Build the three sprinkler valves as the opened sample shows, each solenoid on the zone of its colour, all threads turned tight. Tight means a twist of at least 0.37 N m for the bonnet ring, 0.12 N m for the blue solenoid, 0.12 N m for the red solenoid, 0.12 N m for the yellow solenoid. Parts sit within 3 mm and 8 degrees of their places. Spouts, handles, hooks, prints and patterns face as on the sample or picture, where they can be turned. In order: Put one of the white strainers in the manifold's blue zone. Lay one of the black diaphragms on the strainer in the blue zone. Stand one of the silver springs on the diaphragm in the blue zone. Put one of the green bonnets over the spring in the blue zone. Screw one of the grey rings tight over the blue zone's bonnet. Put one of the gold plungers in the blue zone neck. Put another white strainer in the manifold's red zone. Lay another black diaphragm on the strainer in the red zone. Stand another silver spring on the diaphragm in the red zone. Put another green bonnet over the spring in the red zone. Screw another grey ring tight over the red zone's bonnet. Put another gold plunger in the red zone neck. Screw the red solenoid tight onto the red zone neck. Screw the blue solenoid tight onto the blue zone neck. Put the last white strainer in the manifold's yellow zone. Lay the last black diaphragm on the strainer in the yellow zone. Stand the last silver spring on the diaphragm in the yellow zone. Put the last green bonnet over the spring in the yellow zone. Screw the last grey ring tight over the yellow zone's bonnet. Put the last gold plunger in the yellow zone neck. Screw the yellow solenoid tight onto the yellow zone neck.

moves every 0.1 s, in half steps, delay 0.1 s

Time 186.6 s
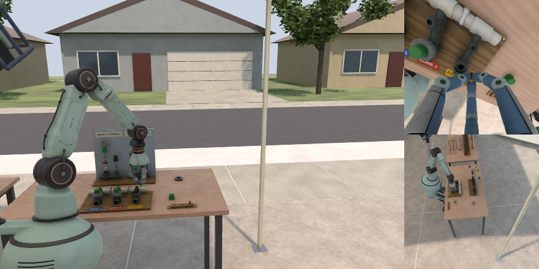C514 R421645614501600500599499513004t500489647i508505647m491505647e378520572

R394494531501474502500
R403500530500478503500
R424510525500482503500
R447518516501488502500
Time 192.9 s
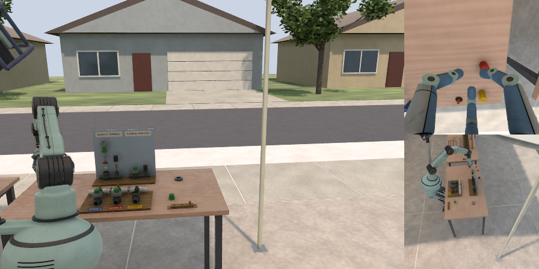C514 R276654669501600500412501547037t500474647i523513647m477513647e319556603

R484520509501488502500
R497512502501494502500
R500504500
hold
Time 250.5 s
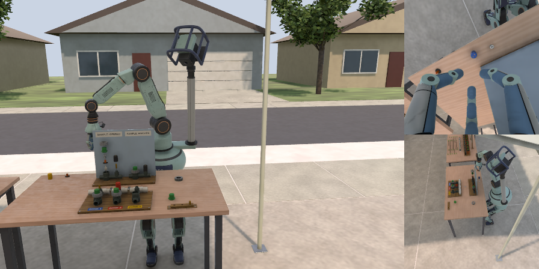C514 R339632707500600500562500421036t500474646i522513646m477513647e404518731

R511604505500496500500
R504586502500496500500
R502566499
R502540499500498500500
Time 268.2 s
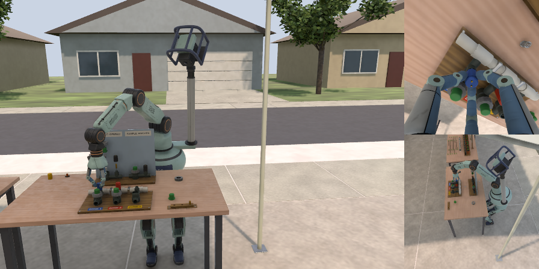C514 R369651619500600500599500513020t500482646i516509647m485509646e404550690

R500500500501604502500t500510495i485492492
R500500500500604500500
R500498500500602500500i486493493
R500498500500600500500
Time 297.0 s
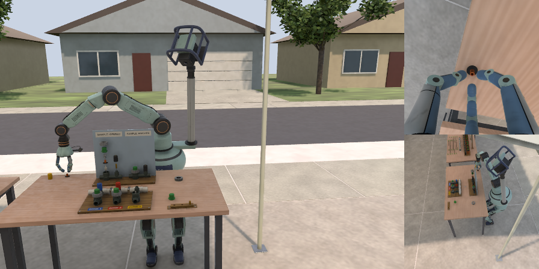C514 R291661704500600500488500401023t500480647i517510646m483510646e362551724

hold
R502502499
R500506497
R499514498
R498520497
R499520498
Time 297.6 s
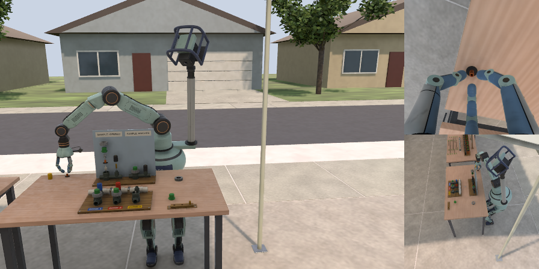C514 R291664704500600500488500401023t500480647i517510646m483510646e362552723

R500520500
R500514500
R499508498
hold
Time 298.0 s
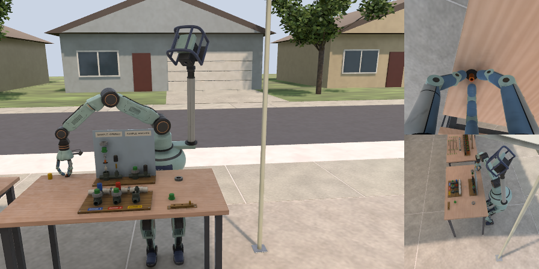C514 R291667704500600500488500401023t500480647i517510646m483510646e361554723

hold
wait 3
Rt500506500i496498500m504497500
hold
Rt500506500i496498500
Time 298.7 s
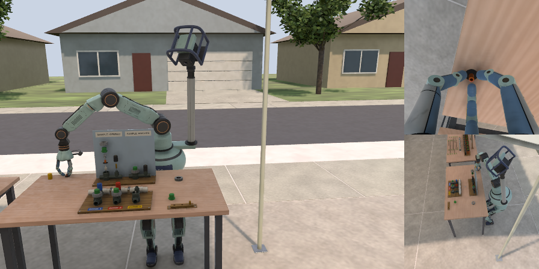C514 R291667704500600500488500401017t500484647i515509647m485509647e360554723

Rt500506500i496498500m504497500
Rt500505500i496498500m504498500
Rt500506500i496498500m504498500
Rt500506500i496497500m505497500
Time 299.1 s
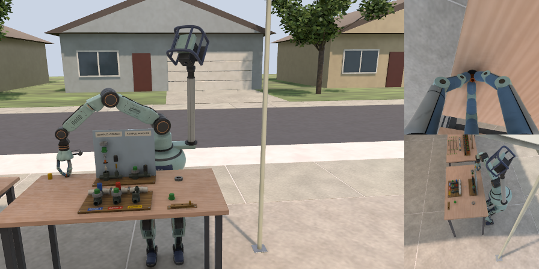C514 R291667704500600500488500401008t500490647i512507647m489506647e361554723

Rt500503498i497498498m503498498
Rt500503497i495497497m505497497
hold
R500498500i496498498m503498498
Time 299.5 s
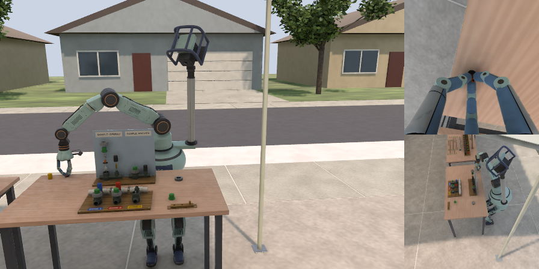C514 R291667704500600500488500401005t500491646i510506646m490505646e361554723

R500492500i497498498
R500478500
R502458499
R504434495
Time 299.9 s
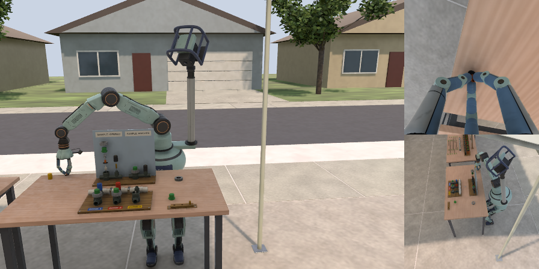C514 R291664704500600500488500401005t500491646i510506646m491505646e361553723

R506410491
R512396479502500499500
R520396466
R529408447
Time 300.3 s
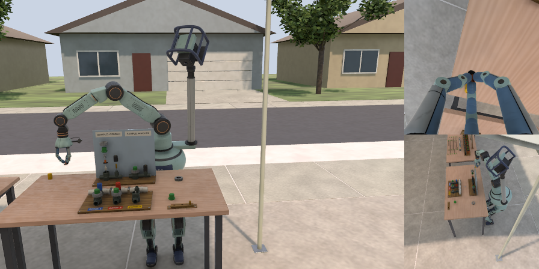C514 R294641699500600500488500401005t500491646i510506646m491505646e370542724

R539428428
R548454412
R552480404
R556498399
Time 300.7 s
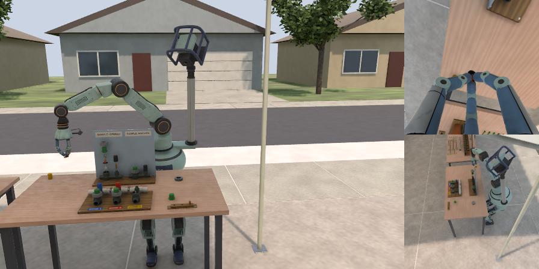C514 R304630681500600501489501401005t500491646i510506646m491505646e378539718

R557506398
R562510401
R566508406
R575508409
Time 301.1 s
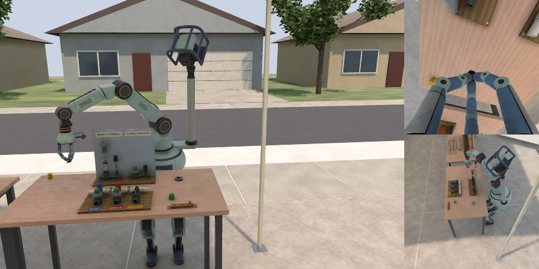C514 R318631658500600501489501401005t500491646i510506646m491505646e384541709

R583510416
R592508422
R596508432
R601508442
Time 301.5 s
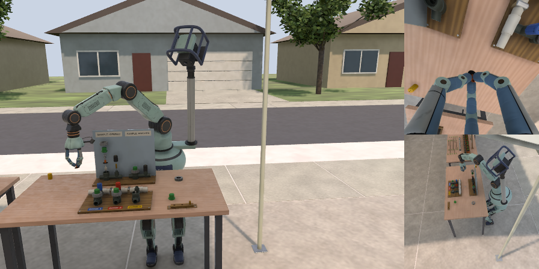C514 R337633641500600501489501401005t500491646i510506646m491505646e393541703

R606508449
R605508455
R608508455
R609508457t500502499i497497498m504499498
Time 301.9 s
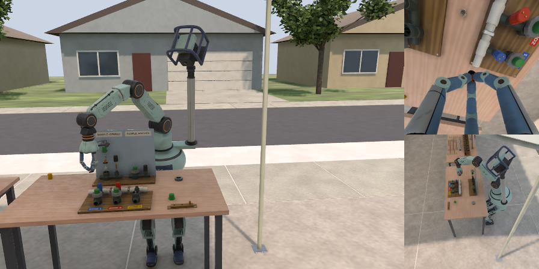C514 R358635632500600501488501401005t500491646i510506646m491505646e401540700

R607508458
R609508457
R608508455
R608510455
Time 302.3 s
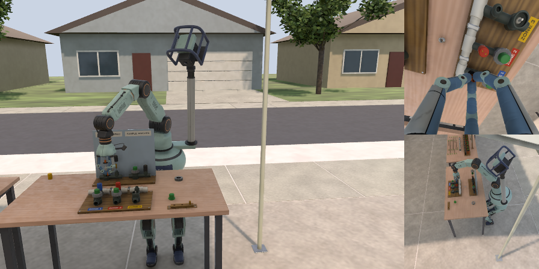C514 R386637621500600501488501401005t500491646i511505646m491506646e414540696

R606512456
R603518458498500501500
R599526459
R582536466499500498500
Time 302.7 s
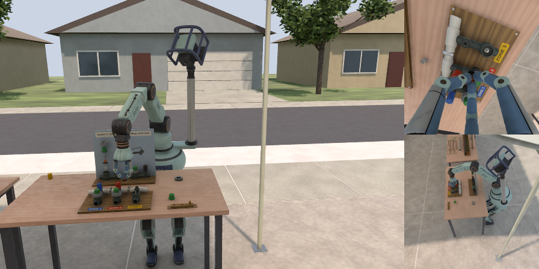C514 R409641611499600500488500401005t500491646i511505646m491506646e423544690

R553542477
R529540489i496499499m502498499
R511524495
R502512499
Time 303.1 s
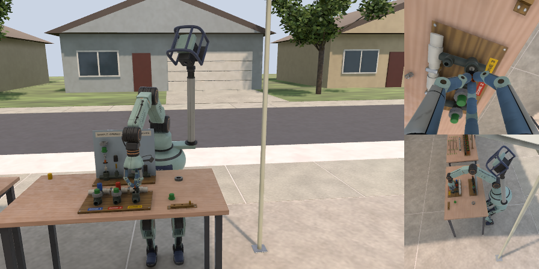C514 R416649608500600500488500401005t500491646i511506646m491505646e425548687

hold
R498500501
hold
hold
hold
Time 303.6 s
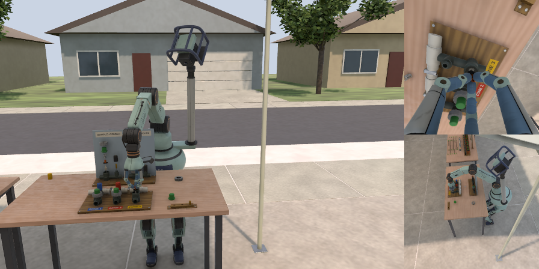C514 R416649608500600500488500401005t500491646i510506646m491505646e425549687

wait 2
R501502502
R501504502
R500510503i496497497
R498516501
R500512500
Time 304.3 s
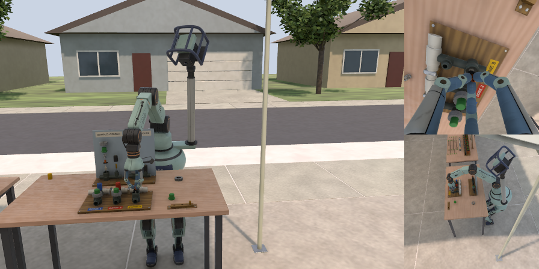C514 R416651609500600500488500401005t500491646i510506646m491505646e425549686

R500508500
R500510500
R499512498
R502512503
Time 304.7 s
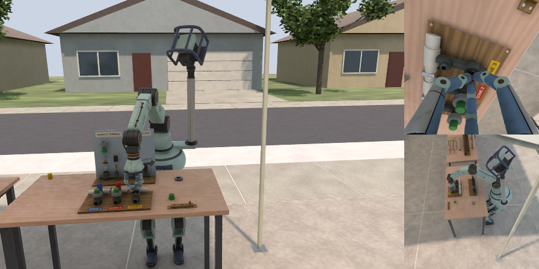C514 R416652608500600500488500401004t500491646i510506645m491505646e425550686

R504510509
R502510506
R499510498
R498506497
